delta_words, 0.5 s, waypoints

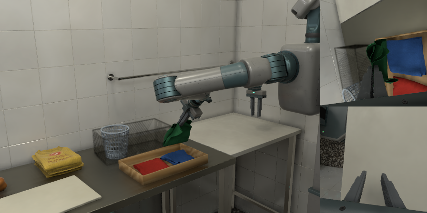R 632 567 2045, 2 100 -3, -59 4 81, 40. L 99 497 1643, -37 77 52, 45 64 -62, 3. Base. Camera 710, -1 24 97, 100 2 0

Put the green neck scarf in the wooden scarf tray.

R right 0 L left 22 down 9 near 9 tipaway 0 close 3 B500500500
